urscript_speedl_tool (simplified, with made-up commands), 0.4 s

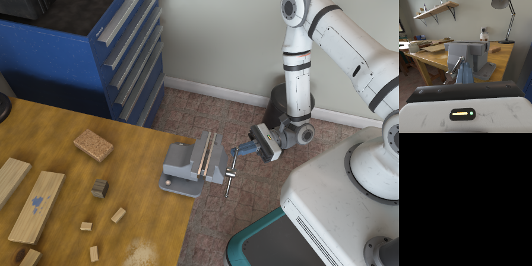R 143 743 469, -93 -1 -37, -37 -1 93, 0. Camera 823, 4 81 58, 100 -5 0

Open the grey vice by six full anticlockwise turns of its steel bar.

speedl(in_tool([0.024, -0.162, 0.115, 0.00, 0.00, 0.00]), a=5)
rq_move(255)
